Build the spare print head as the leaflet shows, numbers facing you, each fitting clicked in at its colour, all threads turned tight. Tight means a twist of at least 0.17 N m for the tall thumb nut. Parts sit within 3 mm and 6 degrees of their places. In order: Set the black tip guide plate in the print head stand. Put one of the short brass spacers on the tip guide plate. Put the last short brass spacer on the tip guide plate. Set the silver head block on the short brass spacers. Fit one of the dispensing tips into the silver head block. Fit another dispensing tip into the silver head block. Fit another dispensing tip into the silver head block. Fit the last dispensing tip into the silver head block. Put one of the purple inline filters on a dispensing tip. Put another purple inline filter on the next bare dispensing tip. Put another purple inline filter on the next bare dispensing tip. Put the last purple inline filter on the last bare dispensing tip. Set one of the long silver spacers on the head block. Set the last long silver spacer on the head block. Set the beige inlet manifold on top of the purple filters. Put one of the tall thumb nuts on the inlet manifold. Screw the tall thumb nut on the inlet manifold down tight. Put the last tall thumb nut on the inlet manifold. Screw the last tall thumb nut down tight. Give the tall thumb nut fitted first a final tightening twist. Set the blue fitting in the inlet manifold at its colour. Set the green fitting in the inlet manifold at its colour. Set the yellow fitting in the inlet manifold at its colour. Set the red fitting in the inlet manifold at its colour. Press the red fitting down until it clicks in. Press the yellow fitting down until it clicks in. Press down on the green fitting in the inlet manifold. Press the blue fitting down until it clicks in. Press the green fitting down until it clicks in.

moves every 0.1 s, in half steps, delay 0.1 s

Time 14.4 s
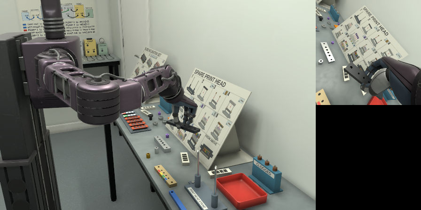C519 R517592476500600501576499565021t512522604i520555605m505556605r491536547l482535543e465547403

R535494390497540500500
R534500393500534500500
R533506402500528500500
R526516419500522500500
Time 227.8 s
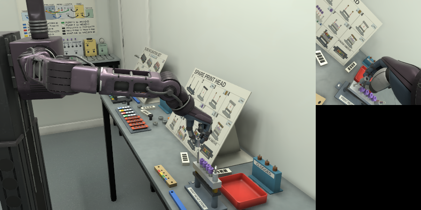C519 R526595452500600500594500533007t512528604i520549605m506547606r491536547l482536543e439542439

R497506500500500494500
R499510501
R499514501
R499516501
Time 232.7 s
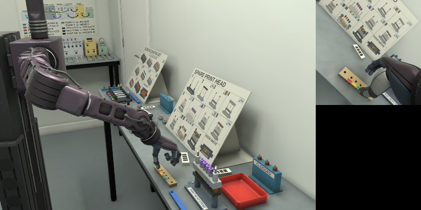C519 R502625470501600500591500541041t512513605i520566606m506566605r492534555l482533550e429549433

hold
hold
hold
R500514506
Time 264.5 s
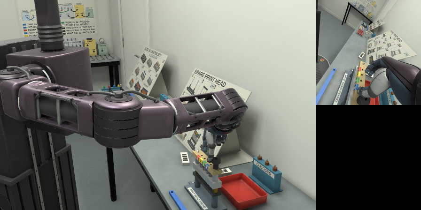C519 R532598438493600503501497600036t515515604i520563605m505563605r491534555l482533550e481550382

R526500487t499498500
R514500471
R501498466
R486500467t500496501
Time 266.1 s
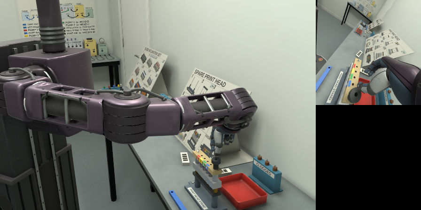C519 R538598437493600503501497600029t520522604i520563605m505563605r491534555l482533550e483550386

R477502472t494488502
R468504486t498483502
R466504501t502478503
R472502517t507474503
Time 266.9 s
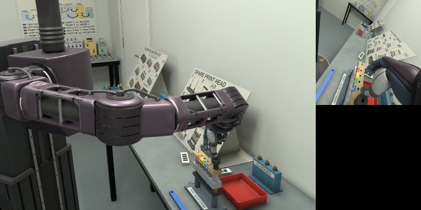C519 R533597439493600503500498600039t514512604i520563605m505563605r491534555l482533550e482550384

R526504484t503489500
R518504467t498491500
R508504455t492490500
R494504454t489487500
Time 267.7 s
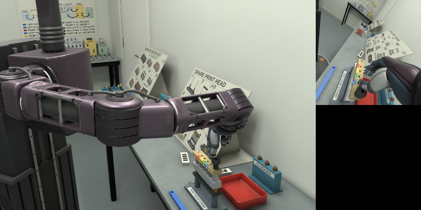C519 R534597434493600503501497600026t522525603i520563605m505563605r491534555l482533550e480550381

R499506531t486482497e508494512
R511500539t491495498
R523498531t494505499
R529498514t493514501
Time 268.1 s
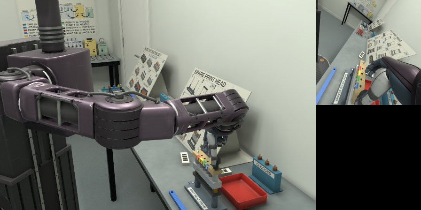C519 R533598437493600503501498600060t512491602i520563605m505563605r491534555l482533550e480550382

R531498501t490520501
R525498488t487525500
R511498482t488527499
R487498477t498520498
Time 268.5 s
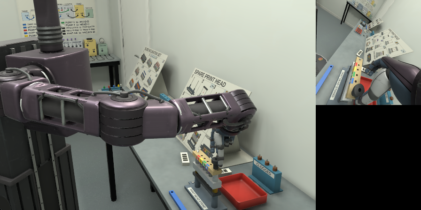C519 R537598435493600503502497600050t507500604i520563605m505563605r491534555l482533550e483550386

R471498475t505506501
R468498492t508499502
R468500513t512496503
R475500531t516497503
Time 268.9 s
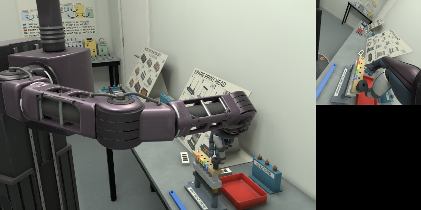C519 R535598432494600503501497600033t500517602i520563605m505563605r491534555l482533550e480551381

R483500543t520503502e508496512
R498500545t525510502e516496526
R510500537t528518502
R516500523t529524501
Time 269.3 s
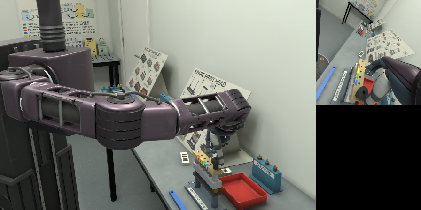C519 R534598436494600502500498600052t498499602i520563605m505563605r491534555l482533550e481549382

R515500505t528526499
R508502479t523518497
R503500462t499502500
R492502464t490493502
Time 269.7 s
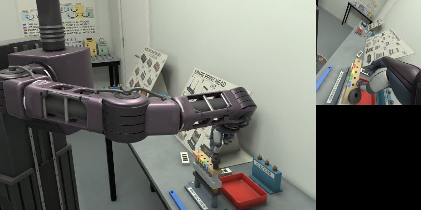C519 R537598437493600503500497600027t527524603i520563605m505563605r491534555l482533550e483550386

R482502468t489485503
R483504464t488478504
R492506459t487474504
R501508466t484470504
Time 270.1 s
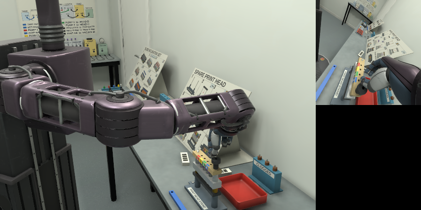C519 R534597432493600503501497600017t523534600i520563605m505563605r491534555l482533550e480550381

Rt483468503
R506504497t490487499
Rt501505500
Rt505511500
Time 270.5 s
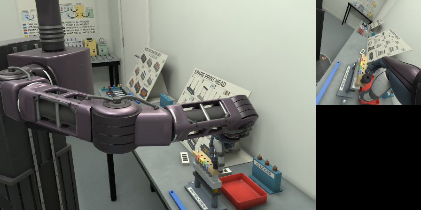C519 R535598427493600503501497600048t507503604i520563605m505563605r491534555l482533550e479551379

Rt505510500
R499500501t503506500
Rt501505500i500495500m500495500
Rt501504500
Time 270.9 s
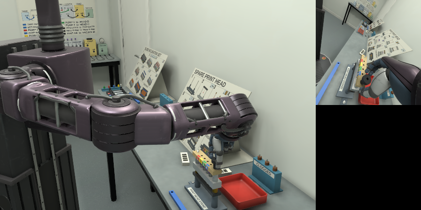C519 R535598427493600503501497600037t512514604i520563605m505563605r491534555l482533550e479551380

Rt501504500i500495500m500495500
Rt500504500i500495500m500495500
Rt500504500i500495500m500495500
Rt500504500i500494500m500495500
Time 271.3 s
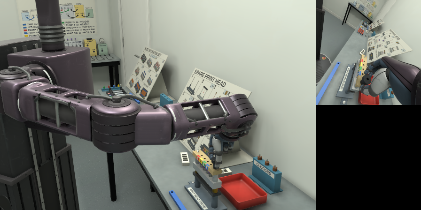C519 R535598428493600503501497600026t513519604i520557605m505557605r491534555l482533550e479551379

Rt500504500i500494500m500495500
Rt500504500i500494500m501500500
Rt500501500i499498500m500499500
Rt501507498i499496498m500496498r500500499l500500499
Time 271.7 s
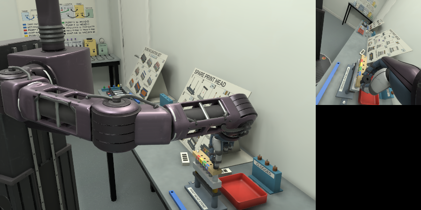C519 R535598428493600503501497600018t513522605i521551606m506554606r491534555l482533550e479551380

Rt501513496i498493497m499492497r500500497l500500498
Rl501500498
Rl501500498
Ri499493498r500500498l501501498
Rr500500498
Rr500500498l500500498
hold
Rr500500498l500500498
R500498503500510500500
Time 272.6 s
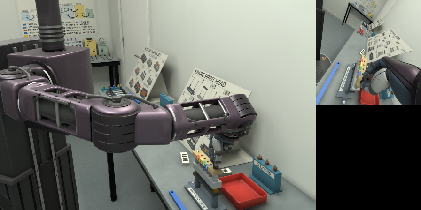C519 R535598428493600503501497600016t513524604i520551605m505553605r492534550l482534546e479551380

R499500501499552501500e475482461
R500500500497592500500r500501498l500501498
R497500500499606499500t500513497
R499498501501598499500t500515496i498492497m500492497e466422466
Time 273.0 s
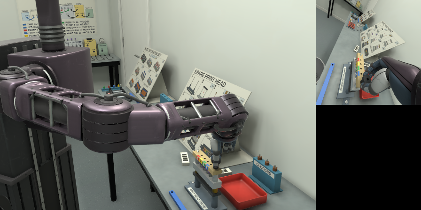C519 R535598428494600503530499595016t513524604i520551605m505553605r492534549l482534544e475548373

R499500501501588499500t501517495i498491497m500490496r500501499
R500500500501580499500
R497500500500570500500r500501500e499428520
R497500500501566501500r500501500
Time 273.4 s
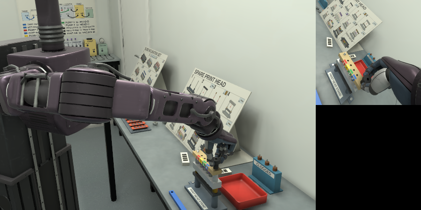C519 R535598428498600506579498561015t512524604i520551605m505553605r492535547l482535543e470532370

R496500501501576501500
R497500500500594500500
R499500501499610499500
R499500501499620499500e547512557
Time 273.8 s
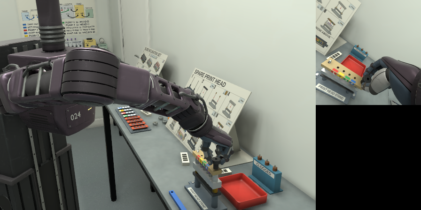C519 R535598428500600507599498516015t512525604i520551606m505554605r492536547l482535543e471527373

R497500503499608499500
R497498503500566500500
R497498503500526500500
hold
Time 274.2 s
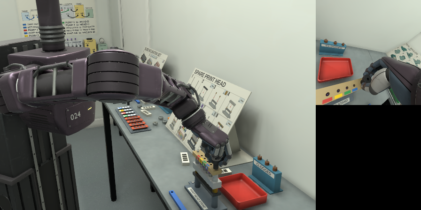C519 R535598428506600505587497451015t512524604i520551605m505554605r492536547l482535543e479529383

Rt503516495
Rt503514496i499492497m499491496
Rt501506499i499497499m500496499
Rt500499500i500501500m500501500
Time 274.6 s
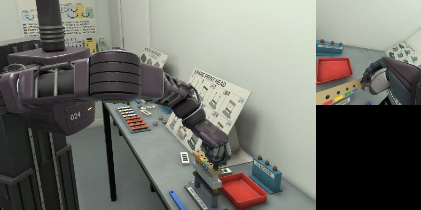C519 R535598428506600505586497449015t512524604i520551605m505554605r492536547l482535543e479529383

Rt499497500i500503500m500503500
Rt500495500i500504500m500504500
R499500501t500493500i500510500m500507500r500500502l500500502
Rt501496500i499509499m500506499r500499503l500499502
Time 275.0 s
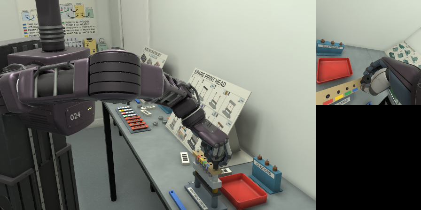C519 R535598428505600505586498449022t512521604i521554606m505557606r492536547l482535543e479529383

Ri499505499m500503499r500497504l501498505
Ri500501500r500498505l500499503
Rr500500503
Rr500501503l500500501
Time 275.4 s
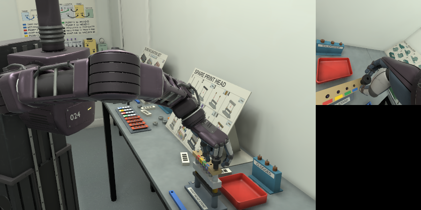C519 R535598428505600505586498449032t512517604i520562605m505562605r492533552l482533547e479530383

Rr500500503l501500503
Rr500500502l500500501
Rl500500501
R499498501500496500500l500500501
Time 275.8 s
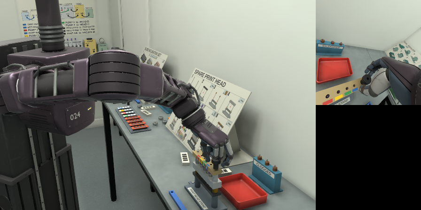C519 R535598428505600505586498449032t513517604i520562606m505562605r492534555l482533549e479530383

R499498501500462500500
R499498501500418500500e464496449
R499498501500386500500
R497498500501378501500e458480454
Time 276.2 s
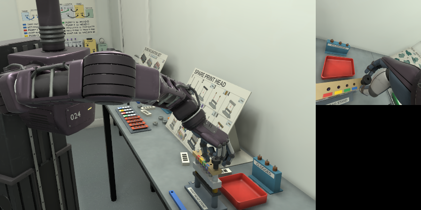C519 R535598428504600506596498472032t513517604i520562606m505562605r492534555l482533550e476529378

R499498501500392500500e474468480
R503494503501416499500
R504494504501434499500
R504496502500440497500e498540483
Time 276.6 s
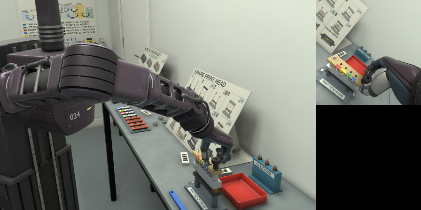C519 R534598428498600507591499541032t513517604i520562606m505562605r492534555l482533550e471525373

R501500501501432499500
R499500501500420500500
R499500501500410500500
R498500504501398499500e538572536
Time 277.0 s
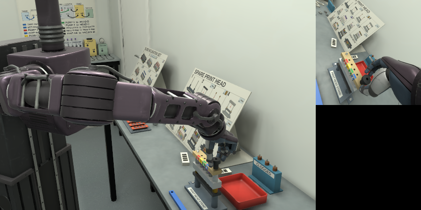C519 R535598427496600506564499576032t513517604i520562606m505562605r492534555l482533550e471537370

R498500507501390499500
R498498507501418499500
R498498504500458500500
hold
